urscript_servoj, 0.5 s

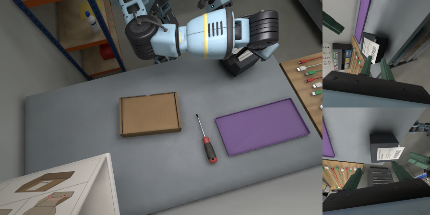R joints 133 32 -88 75 -60 80 -48, 600 -114 174, -2 50 -86, -100 -3 0, 84. L joints 149 5 -111 130 49 -83 34, 445 -35 103, 80 -18 -58, -57 12 -81, 26. Torso joints 351. Base. Camera 663 -610 703, -26 20 -95, 70 71 -4
servoj([2.3130, 0.5653, -1.5305, 1.3111, -1.0520, 1.4015, -0.8323]) # right
rq_move(60) # right
servoj([2.5922, 0.0853, -1.9434, 2.2761, 0.8467, -1.4461, 0.5903]) # left
rq_move(195) # left
set_torso([0.351])
set_base([0.000, 0.000, 0.0000])

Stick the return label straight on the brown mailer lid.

servoj([2.3115, 0.5650, -1.5309, 1.3103, -1.0521, 1.4009, -0.8332]) # right
servoj([2.5471, 0.0827, -2.0147, 2.1635, 0.7770, -1.3554, 0.5480]) # left
set_base([0.000, 0.000, -0.0001])
